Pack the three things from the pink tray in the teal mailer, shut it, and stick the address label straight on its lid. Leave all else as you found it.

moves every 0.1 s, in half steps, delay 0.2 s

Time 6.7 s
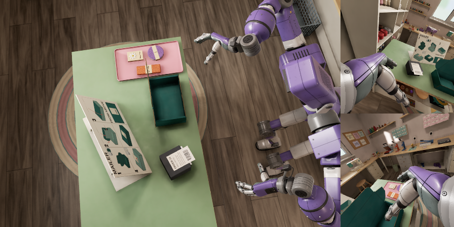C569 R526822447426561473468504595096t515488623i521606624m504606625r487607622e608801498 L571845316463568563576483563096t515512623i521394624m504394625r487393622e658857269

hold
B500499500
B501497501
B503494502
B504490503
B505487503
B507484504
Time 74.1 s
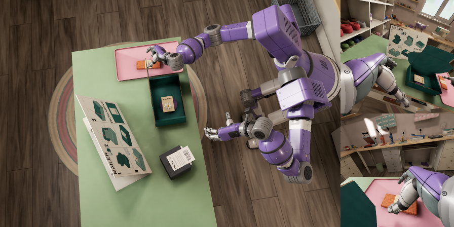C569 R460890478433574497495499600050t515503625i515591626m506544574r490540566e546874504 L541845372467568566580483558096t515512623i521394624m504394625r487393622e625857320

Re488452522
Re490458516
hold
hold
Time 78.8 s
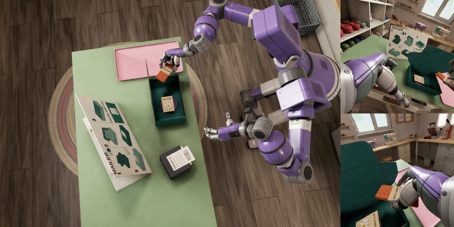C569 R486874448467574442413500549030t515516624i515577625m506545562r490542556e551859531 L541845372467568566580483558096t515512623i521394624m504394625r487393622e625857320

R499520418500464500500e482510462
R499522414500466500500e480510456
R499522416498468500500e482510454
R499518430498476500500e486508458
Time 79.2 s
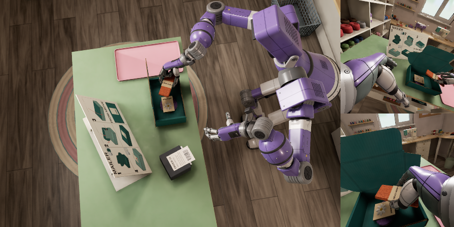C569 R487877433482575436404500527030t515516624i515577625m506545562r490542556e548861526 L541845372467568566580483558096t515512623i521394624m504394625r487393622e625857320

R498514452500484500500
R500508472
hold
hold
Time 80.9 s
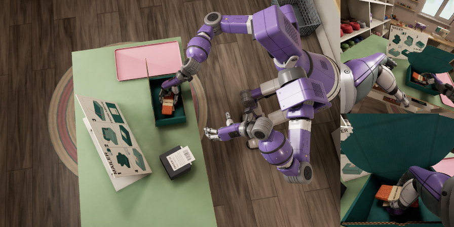C569 R487897418493574434401500510030t515516624i515577625m506545562r490542556e547870516 L541845372467568566580483558096t515512623i521394624m504394625r487393622e625857320

hold
Rt500511499i501489499
Rt499500500i500499500
Rt500499500i500501500
Rt500499500i500501500
Rt500498500i500502500
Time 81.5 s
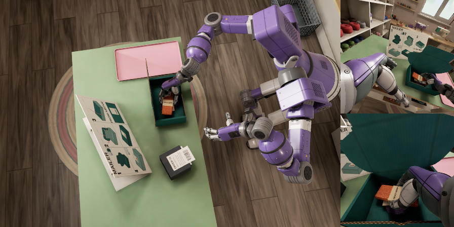C569 R487898418493574433401500510033t514514624i514579626m506545562r490542556e547870516 L541845372467568566580483558096t515512623i521394624m504394625r487393622e625857320

Rt500498500i500502500
Rt500492500i500508500m500499504r500499504
Rt501493500m500499506r500499505
Rm500500506r500499505
Rm500500506r500499505
R500490500m500500506r500499505
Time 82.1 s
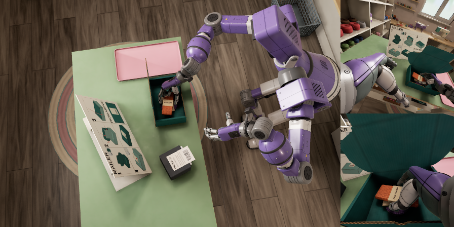C569 R487898418493574434401500510043t515507625i514587626m506544567r490541560e547870516 L541845372467568566580483558096t515512623i521394624m504394625r487393622e625857320

R500474500
R500452502
R502434502m500500501
R506420506e490458506
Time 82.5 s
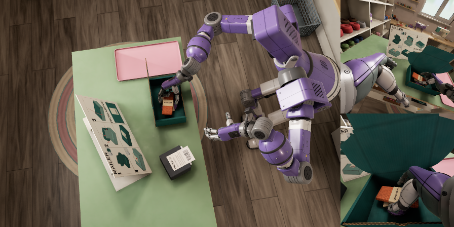C569 R487894418493574433401500510045t515506624i514587626m506544573r490540566e547868516 L541845372467568566580483558096t515512623i521394624m504394625r487393622e625857320

R512418514e492454512
R518420520e496456518
R522432522e500466520
R518448520e502474518
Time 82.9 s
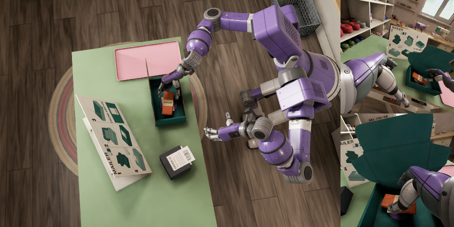C569 R489877421493574433401500510045t515506624i514587626m506544574r490540566e545860519 L541845372467568566580483558096t515512623i521394624m504394625r487393622e625857320

R514464514
R508478508500500500500
hold
R500498500
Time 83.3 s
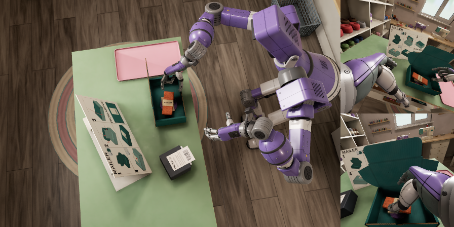C569 R492867424493574433401500510045t515506624i514587626m506544574r490540566e545856522 L541845372467568566580483558096t515512623i521394624m504394625r487393622e625857320

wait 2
Ri501501500m500500501
R500500500t500496501i502506501m500501512r500499505
Rt500490500i504512500m499510532r499502526
Rt500485499i505512500m498539547r498529551
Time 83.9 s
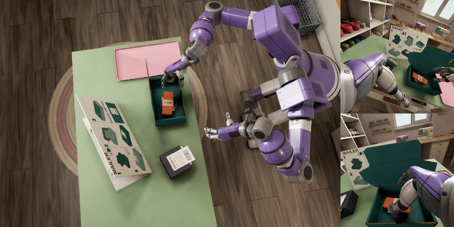C569 R492867424493574433401500510045t515506624i515587626m506544574r490540566e545855522 L541845372467568566580483558096t515512623i521394624m504394625r487393622e625857320

Rt500487498i505512498m498559537r498557549
Rm499551517r499558528
Rr499540505
Rm500509499r500518498
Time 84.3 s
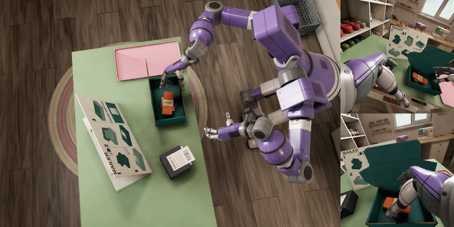C569 R492867424493574433401500510084t515491624i520602625m504578623r488565617e545855522 L541845372467568566580483558096t515512623i521394624m504394625r487393622e625857320

Rt500499500
Rr500503499
R498490502t500510501i500495501m500494500r500495500 L488504500t500495501i500505501m500506500r500506500
R496474504504498502500t500512501i500489501m500488500r500489500 L466510498t500489501i500511501m500511500r500511500
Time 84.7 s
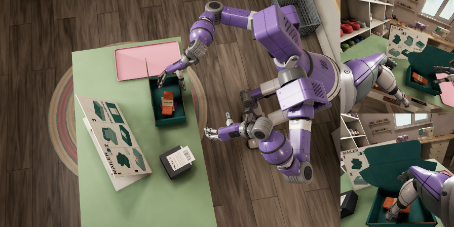C569 R492867424493574433401500510096t515488623i521606624m504606625r488606622e545855522 L541845372467568566580483558096t515512623i521394624m504394625r487393622e625857320

R492452506508496506500t500512501i500488501m500488500r500489500 L440516494t500489501i500512501m500512500r500512500
R488434508514492508500t500511500i500488500m500488500r500489500 L420524489498504502500t500487500i500512500m500512500r500512500
R486420510518490512500t500513500i500488500m500488500r500489500e492440490 L404526487494508504500t500488500i500511500m500512500r500512500
R482412510522488514500t500512500i500489500m500488500r500489500 L398526483490514506500t500488500i500511500m500512500r500512500
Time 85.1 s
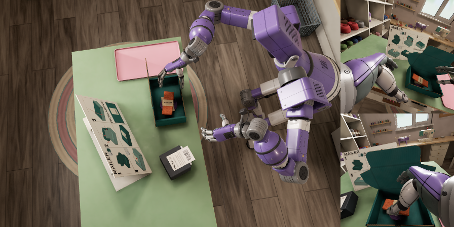C569 R492861425492576435400498509081t515499624i521595626m504595625r488597622e545852521 L535847371467568566580483558083t515502624i521405626m504404625r488403622e619859321

R478410510522488514500t500511500i500489500m500488500r500489500 L396526483486520508500t500487500i500511500m500512500r500512500
R472410506524486516500t500510500i500488500m500488500r500488500 L394526485484526510500t500489500i500511500m500512500r500512500
R460414504524486516500t500509500i500488500m500489500r500488500 L392524487482528512500t500490500i500512500m500512500r500512500
R448422500522488514500t500508500i500494500m500495500r500495500 L394524489482526512500t500492500i500506500m500505500r500505500
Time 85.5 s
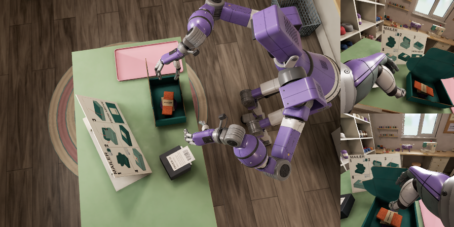C569 R488844428490584446401488499053t515513624i521581626m504581625r488583622e543840517 L514853368472571564586489550054t515488624i521419626m504419625r488418622e603865327

R438442500518490514500t500502500i500496500m500496500r500495500 L396526491482524512500t500498500i500504500m500504500r500504500
R432466499514494512500t500503500 L398524491484522510500t500497500
R436488502508496508500t500503499i500496499e496480460 L408522495488518508500t500497499i500504499
R452508502t500501500i499500500e498494478 L430518497492512508500t500498500i500501500
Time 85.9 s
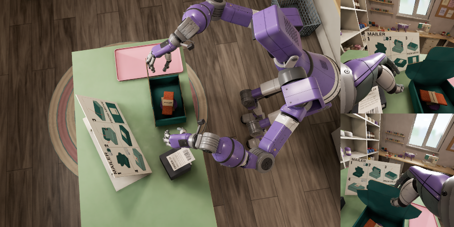C569 R477828428485590459403478487033t515523625i521570626m504571625r488573622e542828508 L492858366480577560595501531034t515477625i521429626m504429625r488428622e587865337

R472512502500500502500i500501500 L456512498494506506500
R488508500t500499500 L482506498
hold
hold
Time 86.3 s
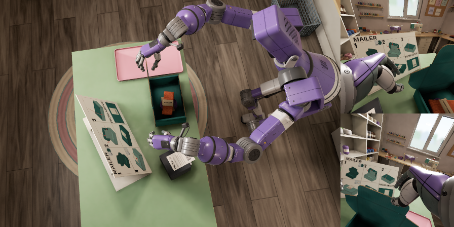C569 R467828429483591463404476484030t515524624i521569625m504569625r488570622e541826501 L477862365483580557598506521030t515476624i521431625m504430625r488430622e575860346

hold
R498518502t500505500i500495500m500495500r500494500
R498534500t500509500
R498542500t500504500i500495500m500495500r500494500
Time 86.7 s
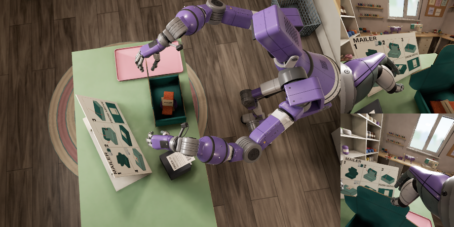C569 R466828429483591462404476485030t515524624i521569625m504569625r488570622e541827502 L476862365482581556597507521030t515476624i521431626m504430625r488430622e575860346

R500540500t500503500i500495500m500495500r500495500
R500536500t500503500i500495500
R500530500t500504499i500497499m500499499
R500518500t499500500i500499500m500499500
